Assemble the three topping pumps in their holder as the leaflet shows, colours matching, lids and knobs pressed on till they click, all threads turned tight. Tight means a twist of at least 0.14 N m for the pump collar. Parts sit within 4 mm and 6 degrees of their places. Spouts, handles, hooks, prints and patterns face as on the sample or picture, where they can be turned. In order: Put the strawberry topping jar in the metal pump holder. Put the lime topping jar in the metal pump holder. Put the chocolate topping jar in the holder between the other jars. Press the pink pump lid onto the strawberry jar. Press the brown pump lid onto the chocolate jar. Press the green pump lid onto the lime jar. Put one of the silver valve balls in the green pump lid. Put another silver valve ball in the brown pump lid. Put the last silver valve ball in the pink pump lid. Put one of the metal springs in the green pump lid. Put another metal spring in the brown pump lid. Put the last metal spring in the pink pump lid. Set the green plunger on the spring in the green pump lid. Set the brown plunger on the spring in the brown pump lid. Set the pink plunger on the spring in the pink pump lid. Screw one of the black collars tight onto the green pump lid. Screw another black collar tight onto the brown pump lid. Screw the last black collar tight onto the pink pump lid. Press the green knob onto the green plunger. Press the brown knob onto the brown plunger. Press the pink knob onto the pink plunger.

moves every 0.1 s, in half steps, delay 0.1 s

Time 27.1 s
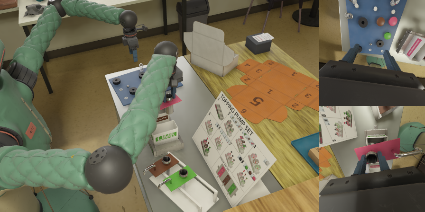C543 R496703478500600500413500451033e457653358 L450725591500600499533499406072e342676655

R458502597502508501500e524490591
R456506598500508500500e522492597
R458510599500508500500e520496598
R458516599502508501500e520502598
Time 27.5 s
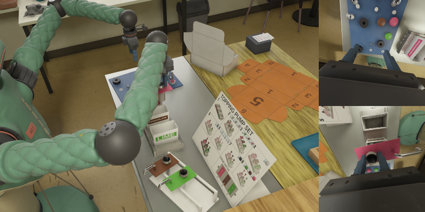C543 R487705503500600500409500458033e461649376 L450725592500600500533500406072e341676655

R459524593502508499500e518508596
R462534589501508498500e517514595
R464550582500508500500e515522593
R469560572502508501500e516530583
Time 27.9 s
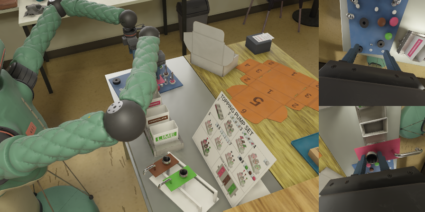C543 R479712523500600500407500463033e464649395 L450725592500600500533500406072e341676655

R477566550e517536562
R487562528e516538541
R492560508e514536526
R496554499
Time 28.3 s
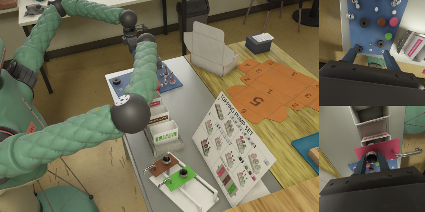C543 R475726533500600501406500466033e467654407 L450725592500600500533500406072e341676655

R499548498500502500500
R499540498
R499522498
hold
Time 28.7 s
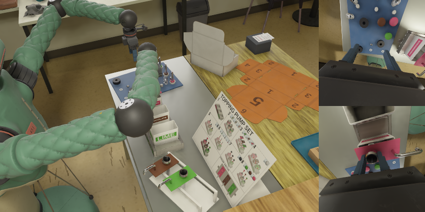C543 R475737533500600501406500466033e469659408 L450725592500600500533500406072e341676655

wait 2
R499496498
R499496496
L499496496
R497496495
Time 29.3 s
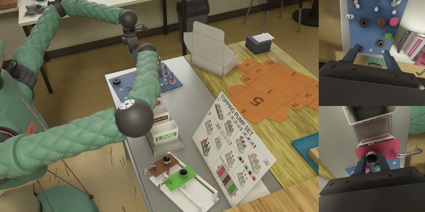C543 R475737533500600501406500467033e469659408 L450725592500600500533500406072e341676655

hold
hold
hold
R501510498
R501522498500502500500
